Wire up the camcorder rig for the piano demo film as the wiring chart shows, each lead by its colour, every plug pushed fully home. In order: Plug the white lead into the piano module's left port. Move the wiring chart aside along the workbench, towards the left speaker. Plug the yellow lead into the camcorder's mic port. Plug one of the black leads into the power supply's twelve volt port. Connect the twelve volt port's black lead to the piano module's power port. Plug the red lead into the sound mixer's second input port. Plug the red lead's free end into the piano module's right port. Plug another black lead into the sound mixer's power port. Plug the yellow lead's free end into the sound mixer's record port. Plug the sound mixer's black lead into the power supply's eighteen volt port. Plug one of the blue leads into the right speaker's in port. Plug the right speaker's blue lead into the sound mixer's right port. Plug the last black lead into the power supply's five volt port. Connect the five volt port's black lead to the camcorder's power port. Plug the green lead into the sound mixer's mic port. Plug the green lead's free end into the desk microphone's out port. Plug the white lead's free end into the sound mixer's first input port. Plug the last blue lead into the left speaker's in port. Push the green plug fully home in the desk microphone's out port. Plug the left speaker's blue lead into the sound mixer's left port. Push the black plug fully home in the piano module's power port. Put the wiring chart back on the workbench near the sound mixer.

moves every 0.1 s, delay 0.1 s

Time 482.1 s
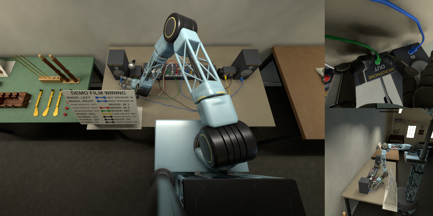C569 R443769409469570564407463495022t500476676i530624657m500521678r470624658e518620384 E500569

R501495498t500501500m500499500
R503491497499501501500
R506487495498502502500t500498500m500502500e514489503
R509485493495503504500
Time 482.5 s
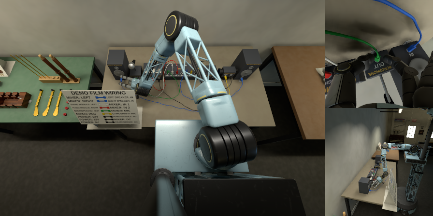C569 R444764407468571563408462497021t500477676i530625657m500521678r470624657e521616385 E500569

R512486491492504506500
R514488490490505508500
R518492488488506510500
R522492486486507510500
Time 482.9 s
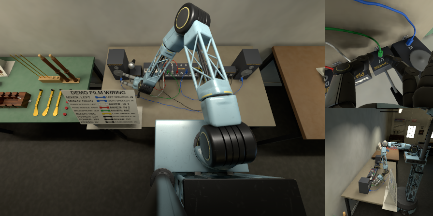C569 R450759402465575555413452510025t500475676i530625657m500523678r470624657e535611387 E500569

R526493484486508510500e552498503
R529494481486508509500e556501501
R534496478485508508500e558498499
R538495476484508507500e557494496
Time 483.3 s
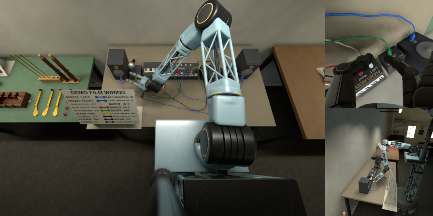C569 R460756395461580545421446528025t500475676i530625657m500523678r470624657e551610388 E500569

R541495473485508506500
R543496472486508503500
R544496471486508501500e538485490
R544496471487508498500e530482490
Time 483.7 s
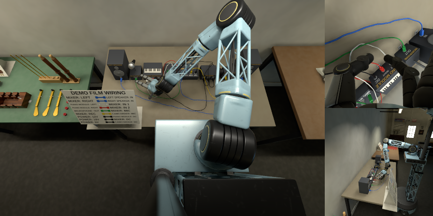C569 R480755382461587531430450551025t500475676i530625657m500523678r470624657e577606384 E500569

R545496471489508496500
R545497472490508493500
R545497473491509491500
R544497474492509488500e488471497
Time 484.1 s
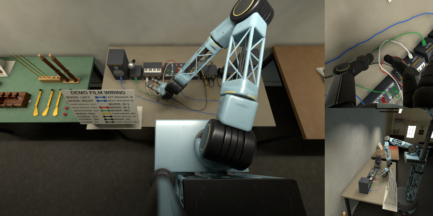C569 R500753369472593522434464566025t500475676i530625657m500523678r470624657e584596381 E500569

R543496475493510486500
R541497477495510485500
R537497480496510484500e466479502
R535497483498510483500e463484503
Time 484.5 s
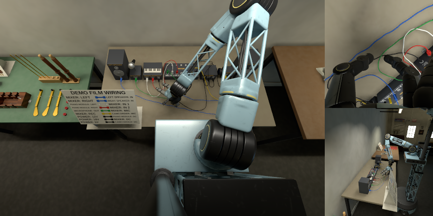C569 R518752359493598517440482578025t500475676i530625657m500523678r470624657e576587380 E500569

R534497484499510482500e461489504
R532497486500511482500e462494504
R531497488500511482500e465498504
R531498488501511483500
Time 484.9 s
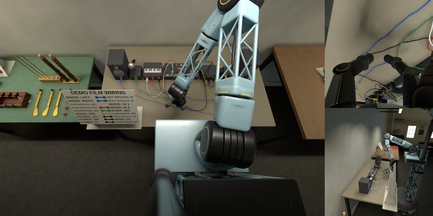C569 R532750353519597516450496587025t500475676i530625657m500523678r470624657e563584382 E500569

R532498489502511484500
R534498490502511484500
R536499491503512484500e483511505
R539499491503513485500e492515504
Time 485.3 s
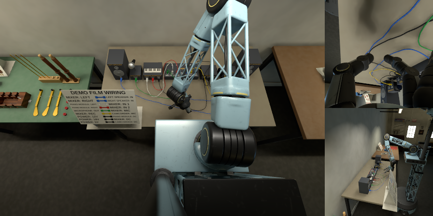C569 R547749348542590513466502594025t500475676i530625657m500523678r470624657e556587383 E500569

R542499491503514487500e501514503
R547500491504514489500e510511503
R550501492503514490500e517510501
R552502492502514492500e526507499
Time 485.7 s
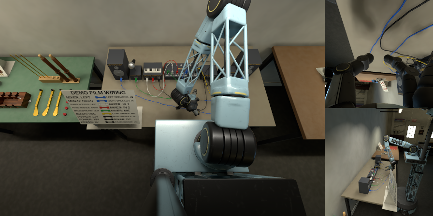C569 R565749344556582508484501599025t500475676i530625657m500523678r470624657e558591384 E500569

R552503492502514494500e533505497
R551505493502514496500e535504495
R547508494502514497500e537504494
R538510496501512498500e533506494
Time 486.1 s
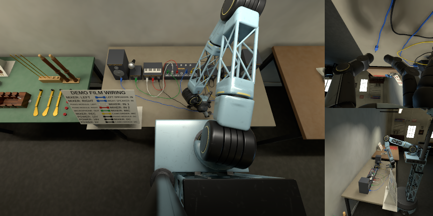C569 R589752341563577496508499600025t500475676i530625657m500523678r470624657e576594382 E500569

R529511496500510499500
R518509498500507499500
R509507499500504499500
R503504500500502500500
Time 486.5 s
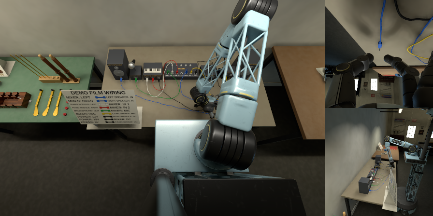C569 R598756340563576489519498598025t500475676i530625657m500523678r470624657e584597381 E500569

hold
hold
hold
R504504500
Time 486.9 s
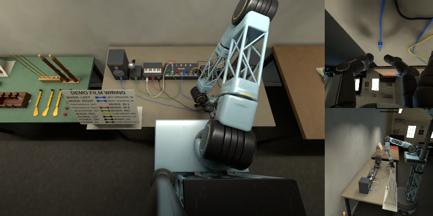C569 R598756340563577488520499598025t500475676i530625657m500523678r470624657e584597381 E500569

R509510499
R514516499
R517520500500499500500
R518522500e513521499
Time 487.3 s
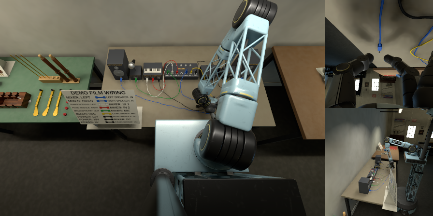C569 R603763339563577488520499598025t500475676i530625657m500523678r470624657e587603381 E500569

R515521500e514521498
R511517499e509517499
R506513499
R502509500
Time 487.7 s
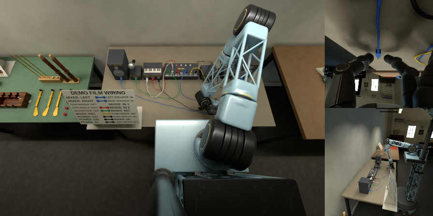C569 R608771339563577488519499598025t500475676i530625657m500523678r470624657e591610381 E500569

R500506500
R499504500
R499505500
hold
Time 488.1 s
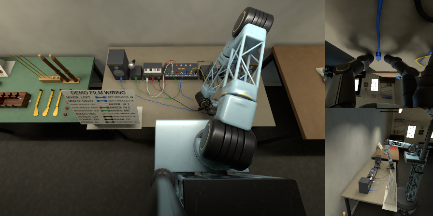C569 R609772339564576488519499598024t500476675i530625656m500523678r470624657e591612381 E500569

Rt500499501
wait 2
Rt500501501m500497500
Rt500503501m500495500
Rt500503501
Rt500504500m500495500
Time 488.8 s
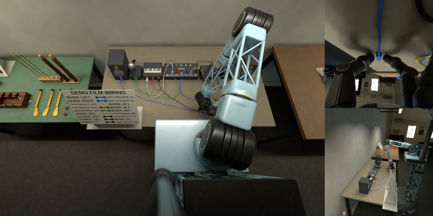C569 R609771339564576488520499598019t500477676i530626656m500519678r470624657e591611381 E500569

Rt500505500m500495500
Rm500495500
Rt500505500m500495500
R500505503t500505500m500495500
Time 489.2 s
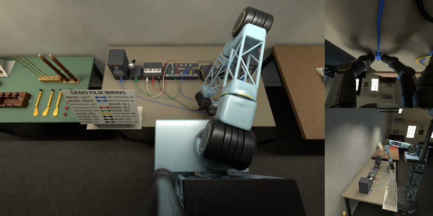C569 R608771339563576488520500598012t500478676i530626656m500514678r470624657e591611381 E500569

Rt500506500m500499500
Rt500512495i500497503m500483492r500497503
Rt500524489i500494505m500467481r500494505
Rt500533483i500492507m500456471r500493506
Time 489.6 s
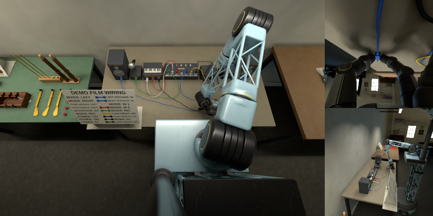C569 R608771339563576487520500598008t500479676i530625656m500511677r470623658e591611381 E500569

R500504502t500531484m500457472r500492506
R500502501i500493506r500492506
R500497501i500493506m500458473r500492506
R500491500500499501500i500492506r500492505
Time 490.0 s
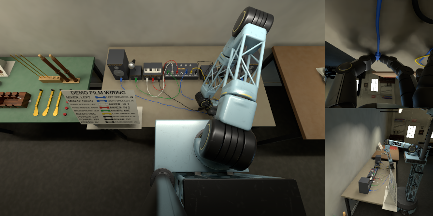C569 R608771339563577489519498598006t500481675i530621661m500511677r470612667e591611381 E500569

R499486499500497503500t500530485i500492506r500492505
R498483500500494505500t500526488i500492506m500464478r500492505
R498484500500492507500t500521492i500492505m500471485r500492505e514476491
R498486500500489510500t500516494i500492505m500477489r500491504e521475487
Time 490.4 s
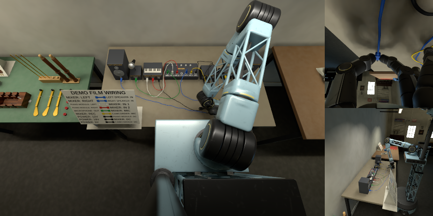C569 R607765339558581494511499599007t500481675i530610668m500511677r470602673e594602378 E500569

R497489500500487512500t500519492i500492505m500473486r500494503e523476485
R496490500500486512500t500522490i500492505m500468483r500496502e524477484
R495491500499485512500t500525488m500465479r500497501e523479483
R495492501499484511500t500528487i500497501m500461476e525480482
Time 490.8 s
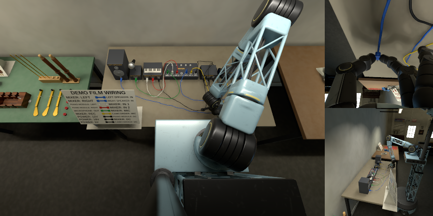C569 R605760340544590504490500600007t500481676i530600674m500511677r470595676e603592372 E500569

R495493502499484511500t500531484m500458472e522481482
R493493502498484511500i500499500e519481483
R492494503498483510500t500530485i500497501
R492494503498483510500i500496502
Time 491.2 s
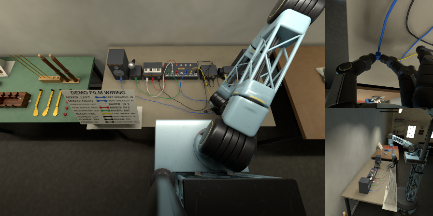C569 R602757341528595511466499594006t500481675i530598675m500511677r470594676e610584366 E500569

R491494503497483510500
R490493505497483509500
R489494507497483508500
R489494508496483507500
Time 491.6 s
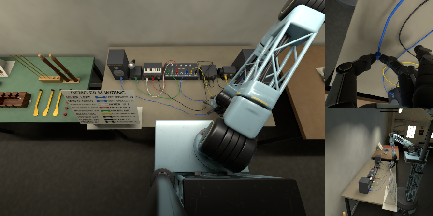C569 R597755343513599512443498582006t500481675i530595676m500511677r470594676e612577362 E500569

R489493508496482507500
R488493510496482507500
R487493511496482506500e493486497
R486493512496482505500
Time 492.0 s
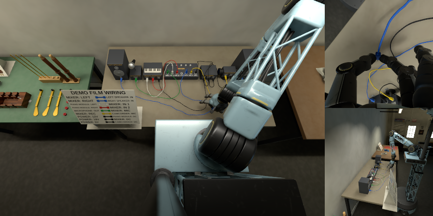C569 R591752347501600507423496564006t500481675i530595676m500511677r470594676e609570361 E500569

R486492513496482505500
R485492514495482504500
R485491516495482503500
R483491517495482503500
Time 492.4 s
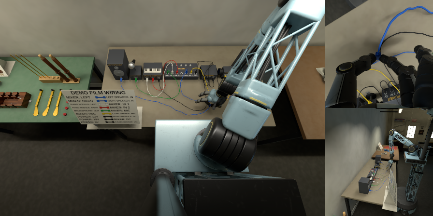C569 R585748352494600500409495541006t500481675i530595676m500511677r470594676e600565362 E500569

R483491519495482503500
R482491519495482502500
R481491521495482501500
R481490522494482501500
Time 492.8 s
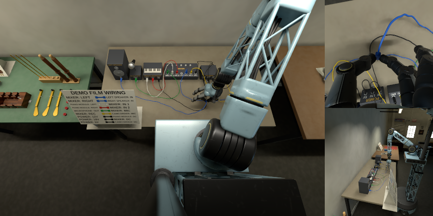C569 R577744361492599490401494515006t500481675i530595676m500511677r470594676e587560365 E500569

R481490523494482500500
R481490523495482500500
R479490524495482499500
R480489526494482498500
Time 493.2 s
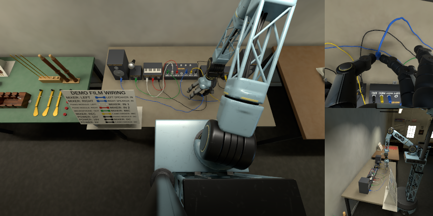C569 R569740370496598481401494488006t500481675i530595676m500511677r470594676e573558368 E500569

R480489527494482498500e462498505
R479489527495482498500e463500504
R479489527495482497500e465501504
R479489528494482496500
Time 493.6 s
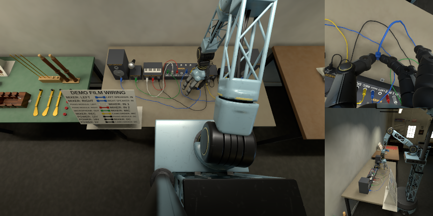C569 R562735380504596474407495465006t500481675i530595676m500511677r470594676e562557369 E500569

R479489528494482495500
R479489529495482495500
R480489530495482494500
R481489530495483494500
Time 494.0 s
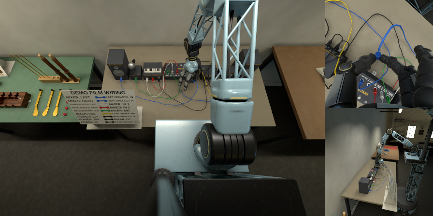C569 R554730393519593469419497441006t500481675i530595676m500511677r470594676e548558371 E500569

R481490530495483493500
R481491531495483492500
R482492531495483491500
R483494530495483491500
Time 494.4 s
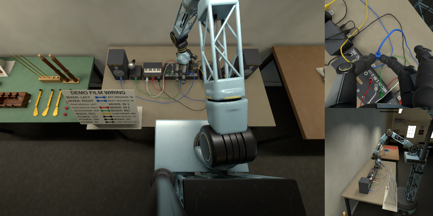C569 R545725408538587469439499421006t500481675i530595676m500511677r470594676e532565373 E500569

R484497530496484490500
R485502528496484490500
R486508527496484489500
R489515524497485488500
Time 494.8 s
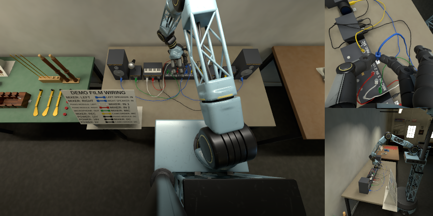C569 R539725421557578474459499409006t500481675i530595676m500511677r470594676e518576375 E500569

R490522520497486489500
R493528516498487489500
R496530511499489491500e470541501
R497528505499492493500
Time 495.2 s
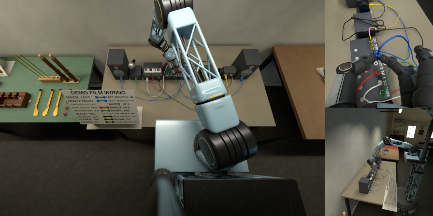C569 R536736428572567483477500403006t500481675i530595676m500511677r470594676e505594377 E500569

R499521502500495496500
R500514500500497498500
R501506501500498499500t500527487i500499500m500461476
R500502500t500522490i500498501m500467481r500498501
